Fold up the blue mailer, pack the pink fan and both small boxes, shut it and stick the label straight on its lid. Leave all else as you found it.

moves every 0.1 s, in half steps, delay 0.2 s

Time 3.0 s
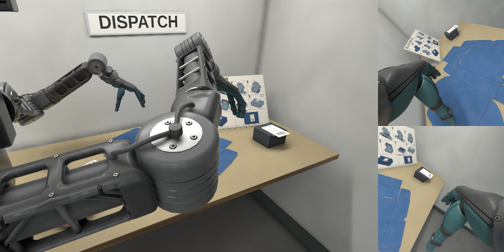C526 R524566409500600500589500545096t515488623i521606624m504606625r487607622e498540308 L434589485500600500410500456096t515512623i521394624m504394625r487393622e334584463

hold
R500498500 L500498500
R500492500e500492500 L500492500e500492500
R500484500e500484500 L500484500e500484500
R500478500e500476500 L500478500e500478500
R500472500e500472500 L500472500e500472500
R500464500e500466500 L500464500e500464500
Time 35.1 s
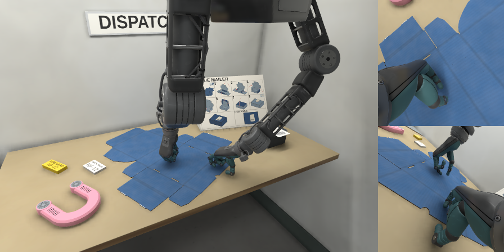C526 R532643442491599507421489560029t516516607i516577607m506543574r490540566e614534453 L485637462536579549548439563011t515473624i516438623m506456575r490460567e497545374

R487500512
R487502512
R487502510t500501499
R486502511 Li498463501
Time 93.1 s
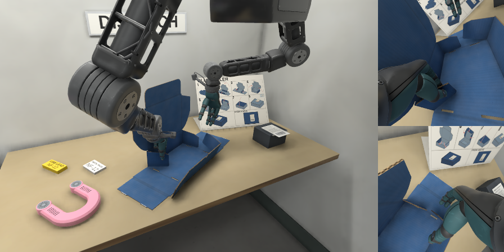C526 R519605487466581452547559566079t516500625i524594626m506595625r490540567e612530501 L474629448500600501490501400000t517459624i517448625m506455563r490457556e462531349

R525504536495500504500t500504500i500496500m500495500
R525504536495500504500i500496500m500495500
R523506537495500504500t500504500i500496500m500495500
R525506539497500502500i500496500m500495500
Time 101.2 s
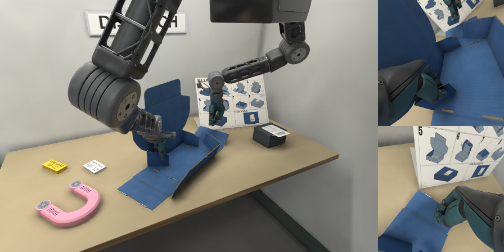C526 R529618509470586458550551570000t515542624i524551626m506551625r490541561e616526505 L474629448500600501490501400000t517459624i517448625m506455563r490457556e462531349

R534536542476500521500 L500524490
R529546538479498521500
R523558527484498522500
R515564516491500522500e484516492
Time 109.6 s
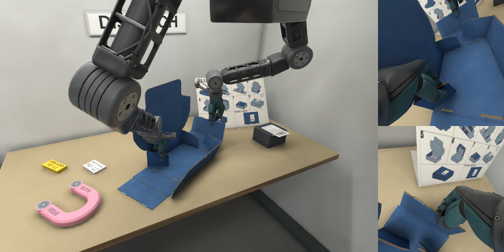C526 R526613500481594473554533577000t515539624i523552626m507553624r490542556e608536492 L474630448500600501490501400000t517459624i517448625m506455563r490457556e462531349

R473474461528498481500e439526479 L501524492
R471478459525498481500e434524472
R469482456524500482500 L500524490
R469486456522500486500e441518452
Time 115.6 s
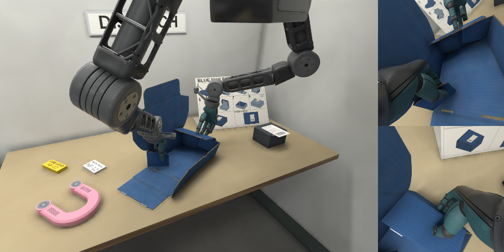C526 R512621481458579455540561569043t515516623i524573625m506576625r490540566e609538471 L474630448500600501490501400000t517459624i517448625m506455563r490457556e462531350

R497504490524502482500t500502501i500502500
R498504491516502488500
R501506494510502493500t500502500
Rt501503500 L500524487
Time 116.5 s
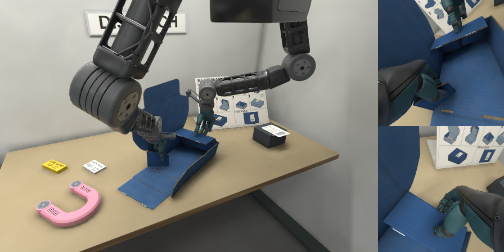C526 R512620480466589470548544576043t514517624i524575625m507575625r490540566e603541468 L474630448500600502490502400000t517459624i517448625m506455563r490457556e462531350

R500532487530504477500e443516511
R498534491535504476500t502506500e437516503
R503532500533504477500
R505526504525502481500t501502501
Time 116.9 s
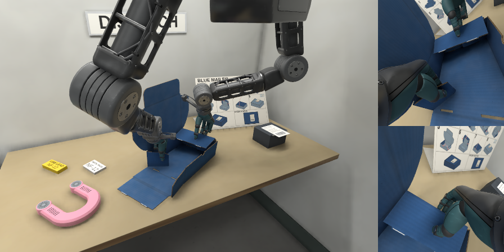C526 R512625480480598491555519582040t515520624i524575625m507575625r490540566e593543470 L474630448500600501490501400000t517459624i517448625m506455563r490457556e462531350

R509518506519502485500t501500501
R510512507511502492500t500500501
hold
hold
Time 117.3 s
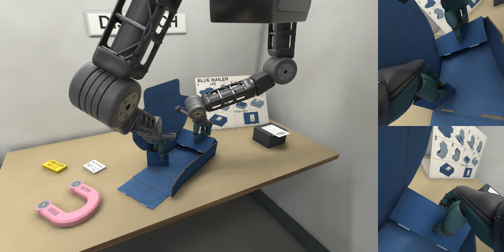C526 R512627480489599504557503582041t516519625i524575625m507575625r490540566e586544468 L474630448500600501490501400000t517459624i517448625m506455563r490457556e462531350

Rt500502500
R510514507502500496500
R519518518507502492500
R529520531513502490500
R528520527511502492500
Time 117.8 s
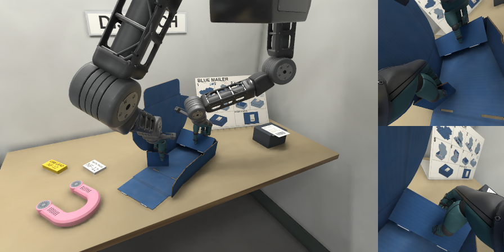C526 R512627481490599505557502582043t515517625i524575625m507575625r490540566e586544468 L474630448500600501490501400000t517459624i517448625m506455563r490457556e462531350

R522520519507500492500t501511500
Rt501516499
Rt502519499
Rt502521499
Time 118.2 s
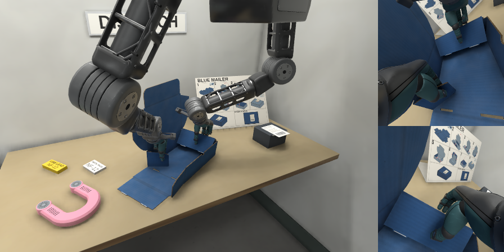C526 R514627484491599508557499582053t514507624i524575625m507575625r490540566e586544469 L474630448500600501490501400000t517459624i517448625m506455563r490457556e462531350

Rt502523499
R514516509502502496500t502525498
R509510498497500500500t502527498
R502504493492500503500t502526497
R499500488489498506500t502524497
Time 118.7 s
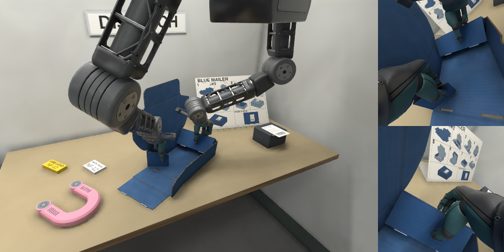C526 R513627483490599506557501582048t515511624i524575625m507575625r490540566e587544469 L474630448500600501490501400000t517459624i517448625m506455563r490457556e462532350

R500500493492498503500r500500501
R504504499500500497500
R508508507508502494500t500510497
R510512510513502490500t499507498
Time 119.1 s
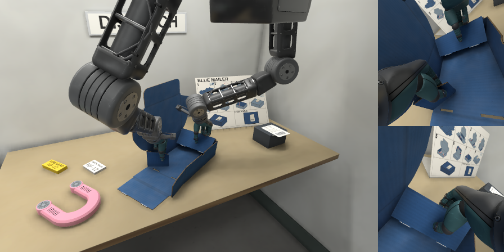C526 R512627480487599499556508583033t517527624i524575625m507575625r490540566e588544468 L474630448500600501490501400000t517459624i517448625m506455563r490457556e462531350

R514516515513502490500t499506498 L501524492
R517518519511502494500t499505499
R519518521t499505499
Rt500505499
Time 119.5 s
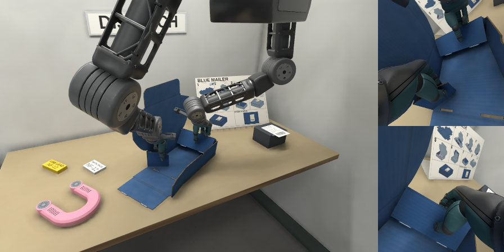C526 R512627481491599506557500582037t515523624i524575625m507575625r490540565e585544467 L474630448500600501490501400000t517459624i517448625m506455563r490457556e463531350

Rt500506499
R517516512
Rr500501503
R513514508500500497500t501507500
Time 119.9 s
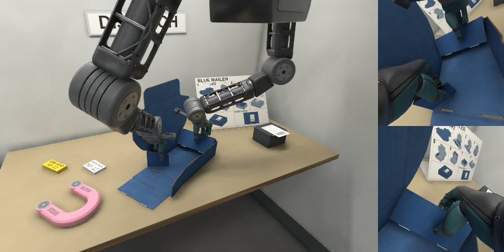C526 R512627482491599507557500582040t514520624i524575625m507575625r490540565e586544468 L474630448500600501490501400000t517459624i517448625m506455563r490457556e463532350

R510508503496500501500
R506504498491500504500e512498509
R502502493490498507500r500500502
R502502493
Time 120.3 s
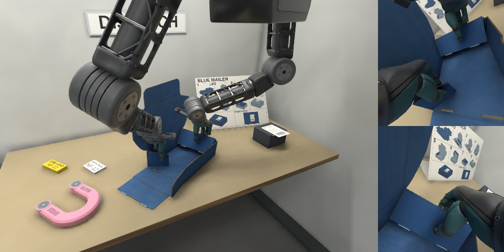C526 R512627481489599502557504582039t515521624i524575625m507575625r490541567e587544468 L474630448500600501490501400000t517459624i517448625m506455563r490457556e462532350

R505506496502500499500t500503500
R507510502506502495500t500501500
R510514507510502493500t500500499r500499500
R513516510511502492500t500499500r500499500
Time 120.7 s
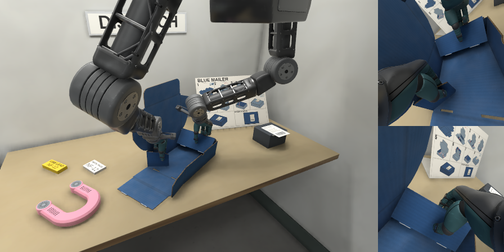C526 R512627480488599501556506582037t515523624i524575625m507575625r490541567e587544468 L474630448500600501490501400000t517459624i517448625m506455563r490457556e462531350

R515518513508502494500
R517516515505500496500t500501500
Rr500501502
Rt500503500
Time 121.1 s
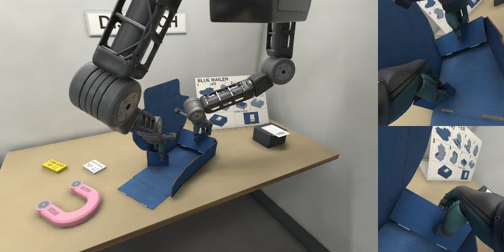C526 R513628482492599507558499582041t515518624i524575625m507575625r490539564e585544468 L474630448500600501490501400000t517459624i517448625m506455563r490457556e463531350

Rr500501503
Rt500505500
R510512503500500500500
R506508498497500502500t500506500r499501504
R502506493492500503500
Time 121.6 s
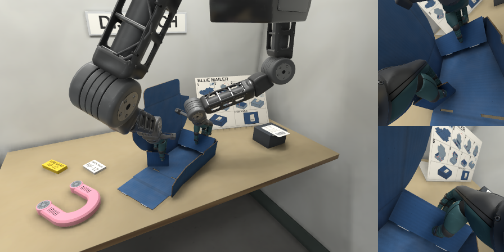C526 R513628482492599507557499582043t515516624i524575625m507575625r490540565e586544468 L474630448500600501490501400000t517459624i517448625m506455563r490457556e463531350

R500502490491498504500t500505500
R501504492
R504506495503500500500
R506510501508502497500
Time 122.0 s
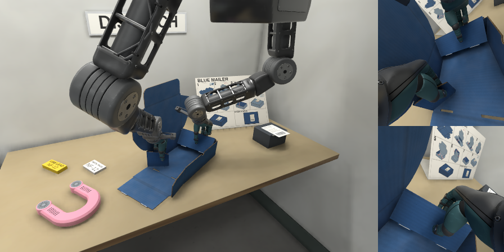C526 R512627481489599501556505582039t515520625i524575625m507575625r489541568e587544468 L474630448500600501490501400000t517459624i517448625m506455563r490457556e462531350

R510514507508502494500t500501499r501500500
R513516510508502494500
R517518515508502494500t500501499r501499501
R517516515t500502500
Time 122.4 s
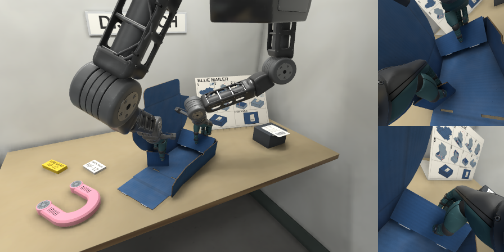C526 R513627482491599506557500582041t515519624i524575625m507575625r490541566e585544468 L474630448500600501490501400000t517459624i517448625m506455563r490457556e463531350

hold
Rt500505500
Rt500506500r499500504
Rt500507500
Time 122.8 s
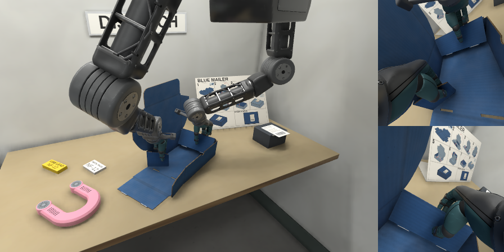C526 R514628483493599508558498582044t515515624i524575625m507575625r490539564e585544468 L474630448500600501490501400000t517459624i517448625m506455563r490457556e463531350

R510512503500500500500r499501505
R506508498497498502500t500508500
R502506493495498504500r500501505
R500504490494500505500t501507499
R500506490
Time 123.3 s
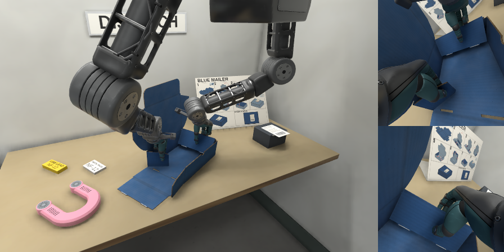C526 R513627482491599505557501582041t515518625i524575625m507575625r490540566e586544468 L474630448500600501490501400000t517459624i517448625m506455563r490457556e462531350

R504508495502500499500
R507512500506500498500t500503500
R513516507508502497500t500502500
R517518512506502495500t500502500r500499501e494502509
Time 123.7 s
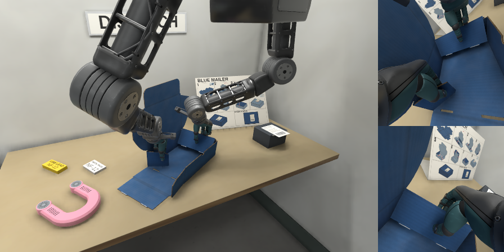C526 R513627482491599505557501582039t515521624i524575625m507575625r490541567e586544468 L474630448500600501490501400000t517459624i517448625m506455563r490457556e463531350

R518518514506502495500t500502500
R518516514
R516514511504500499500t500503500r500500503
hold
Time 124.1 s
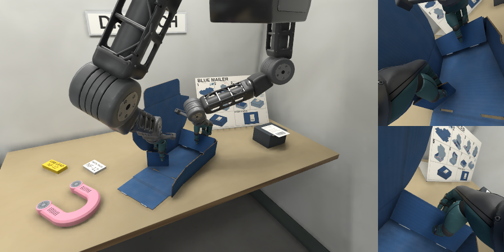C526 R514628483493599508558498582042t515517625i524575625m507575625r490539565e585545469 L474630448500600501490501400000t517459624i517448625m506455563r490457556e463532350

Rr500501504
Rt501506499
R511512504502500499500
R506510498498500501500r500501505
R502508493495500504500t500507499r500501505
R499506488495498504500
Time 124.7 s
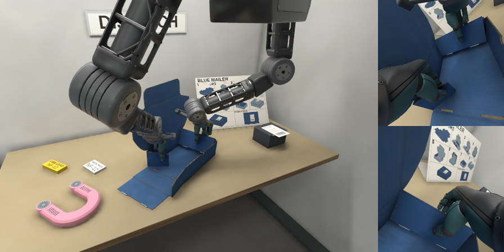C526 R514628483492599508558498582042t515517624i524575625m507575625r490540565e585545469 L474630448500600501490501400000t517459624i517448625m506455563r490457556e462532350

R499506488
R501510492
R507512500503502498500t500503500
R513516507506502495500t500502500
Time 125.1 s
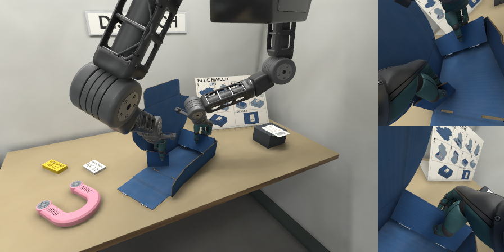C526 R513627482491599505557501582039t515521624i524575625m507575625r490541568e586544468 L474630449500600501490501400000t517459624i517448625m506455563r490457556e462531350

R517518512508502497500t500502500r500499502
R518516514506502498500t500502500r500499502
R518516514r500500503
R516514511503500498500
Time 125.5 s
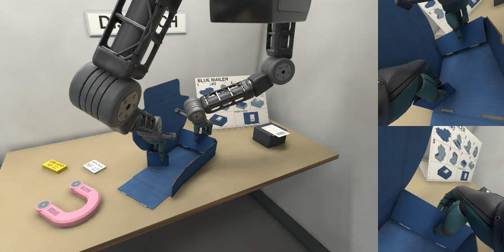C526 R514628483493599508557498582041t515519624i524575625m507575625r490540565e585545468 L474630448500600501490501400000t517459624i517448625m506455563r490457556e463532350

R514514509
Rr500501504
Rt500506500r500501505
Rt500507500
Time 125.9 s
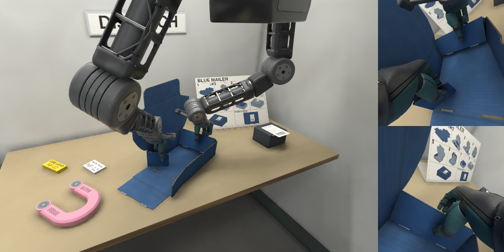C526 R514628484493599509558497582044t515516624i524575625m507575625r490539565e585545469 L474630448500600501490501400000t517459624i517448625m506455563r490457556e463532350

Rt500504500i500498500m500498500r500500502
R508510501t500509499i500497499m500497499r500500498
R506510498502500499500t501518497i499492498m499493498r500500497
R502508493t502528494i499489498m499490497
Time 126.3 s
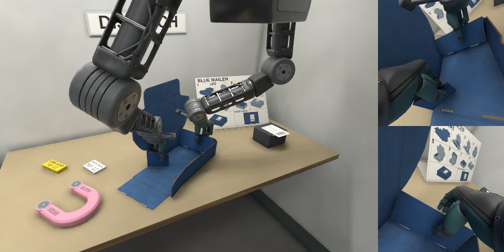C526 R515628484493599509557497582044t515515625i524574625m507574625r490540568e586545469 L474630448500600501490501400000t517459624i517448625m506455563r490457556e462532350

R501506492t503534490i499487497m499488496r500500497
R499506488500502500500t502531491r500500497
R498506487500502500500t503531490r500499496
R496504485t503527491i499500500m500500501r500499496
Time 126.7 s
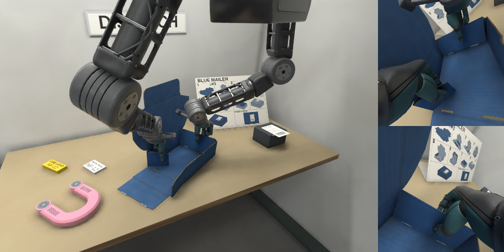C526 R514629483492599507557498582022t515523624i523560622m506561621r490545567e585545468 L474630449500600501490501400000t517459624i517448625m506455563r490457556e462532350

R497504482m500501501r500499495
R495502486503504500500t503529491i500494500m500494500
Rt502524493i500495500m500495500r500499496 L500524487
Rt500499501i502508503m501507504r501495501
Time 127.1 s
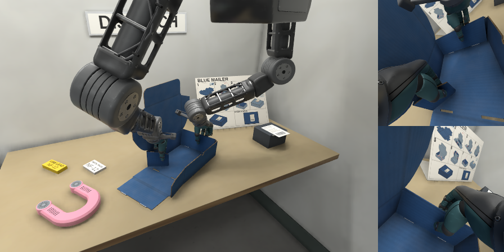C526 R514629482492599506556499583015t515529623i522558622m505559621r489548564e585545468 L474630448500600501490501400000t517459624i517448625m506455563r490457556e462531350

Rt500497501i502512503m501511504r501491503
R495504494502504499500t500498501r501490503
Ri500503501m500503501r501492502
Rt500504500i500495500m500496500r501496500
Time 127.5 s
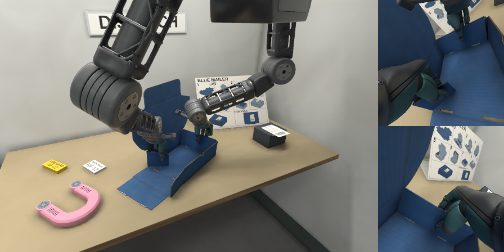C526 R514628482492599507556499583026t515525624i524566625m506566625r489544566e585544468 L474630449500600502490502400000t517459624i517448625m506455563r490457556e462531350

Rr501498500
Ri500494500m500495500
Ri500495500m500495500
Ri500495500m500495500
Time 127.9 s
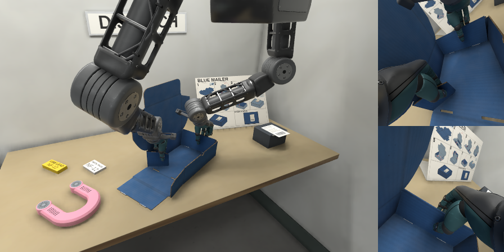C526 R514628482492600507556499583024t515524625i524563625m506563625r490542566e585545468 L474630449500600502490502400000t517459624i517448625m506455563r490457556e462531350

Ri500494500m500495500
Ri500494500m500495500
Ri500494500m500495500
Ri500495500m500495500
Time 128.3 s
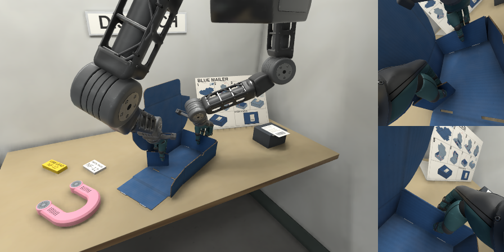C526 R514628482492599507556499583016t515524625i524555626m506556625r490543566e585545468 L474630449500600502490502400000t517459624i517448625m506455563r490457556e462531350

Rt500511497i499496498m500498498
Rt502526492i497490495m499492495r500499499
Rt504538485i495484491m498486491r500500497
R492506489t504538484i495482491m498485491r500500497
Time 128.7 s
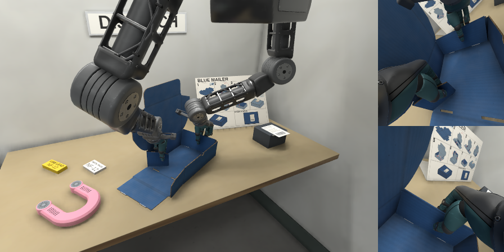C526 R514628482492599507557499582012t515526625i524553626m506553625r490543566e585545468 L474630449500600502490502400000t517459624i517448625m506455563r490457556e462531350

Ri495481491m497484491r500500498
Ri496481491r500500498
Rr500500498
Rr500500498
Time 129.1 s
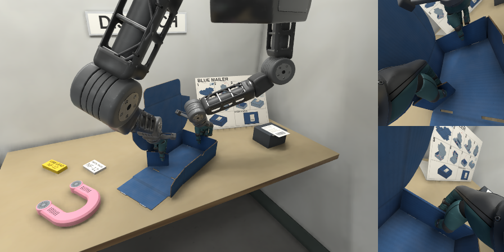C526 R514629482493599507557498582004t515533624i524552625m507552624r489545563e585545467 L474630449500600501490501400000t517459624i517448625m506455563r490457556e462532350

R493504490502500499500t504528488i496484493m498487493r500500498
R492504489505500496500t504525490i496486494m498488494r500500498
R492506489511502494500t503522492i496487495m498489495r500500498
R492510489516502491500t502520493i496487495m498488494r500500498
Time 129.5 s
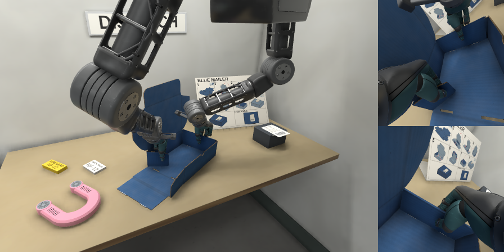C526 R514629482495599510558495582005t515533624i525553626m507553624r489545560e583545467 L474630448500600501490501400000t517459624i517448625m506455563r490457556e462531350

R494512489518502487500t504519493i497485493
R494514489518502487500t503520493i497487495m499490495r500499499e444500495
R494518489518502487500t503519493i497488495e440498503
R494520489518502487500m500491496e433496501
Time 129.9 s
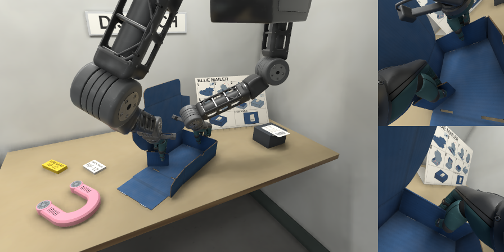C526 R514629482503598522558481579004t514533623i523553626m505553624r489545558e575545465 L474630449500600501490501400000t517459624i517448625m506455563r490457556e462531350

R494522489517502489500t503518494e434494495
R496524491515504493500i497490496m500492496e440492493
R496524491512504496500r500499499e453494491
Re467496490
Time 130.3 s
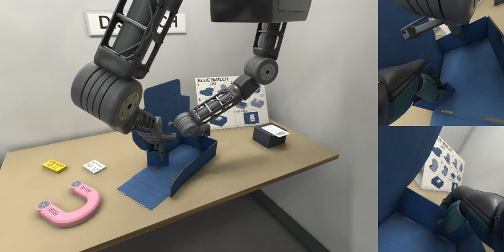C526 R514629482512594533556466576004t514533623i524552626m506552625r489546559e565544466 L474631449500600502490502400000t517459624i517448625m506455563r490457556e463531350

Rr500499499
hold
hold
Rt503515495i499490496m500493496
R498524494506502501500t503514496i499491496m500493497
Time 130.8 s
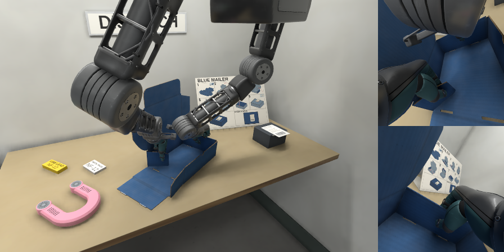C526 R513629482514593535555463575004t514533623i523553626m506553625r489547560e564544466 L474631449500600502490502400000t517459624i517448625m506455563r490457556e463532350

Rt503512497m500494497
Ri498492497r501498499
R498524494t502511497
Rm499495497
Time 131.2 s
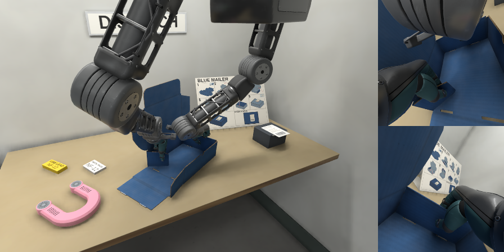C526 R513629482516592535555462574005t514533624i523554626m506553625r489547561e563544466 L474631449500600502490502400000t517459624i517448625m506455563r490457556e462532350

Rt502513496i498491497m499493497r500498499e472494496
R498528494t503522492i497486494m499489494
R498530494t504525490i497484493m499487493
hold
hold
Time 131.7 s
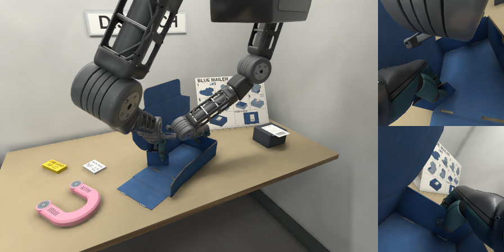C526 R513629482516592535555462574004t514534623i524553626m505553625r489547561e562543467 L474631449500600502490502400000t517459624i517448625m506455563r490457556e463531350

R498500494500500500500
hold
hold
Rr500499499
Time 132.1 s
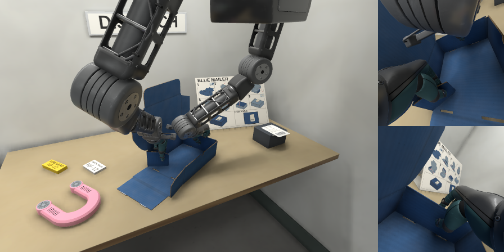C526 R514629481516593534555463575004t515534623i526553626m502553625r489545560e563544467 L474631448500600502490502400000t517459624i517448625m506455563r490457556e462532350

hold
R500500497500500500500
hold
hold
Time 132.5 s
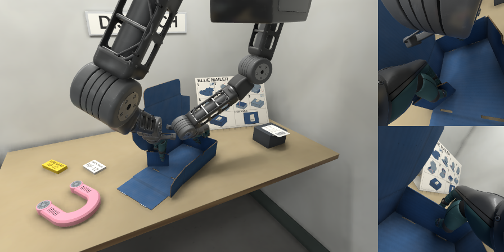C526 R514629481516593533555464575004t515534623i526553626m502553625r489545559e563544467 L474631448500600501490501400000t517459624i517448625m506455563r490457556e462531350

Ri494486494r501499498
R500500497500500500500
hold
hold
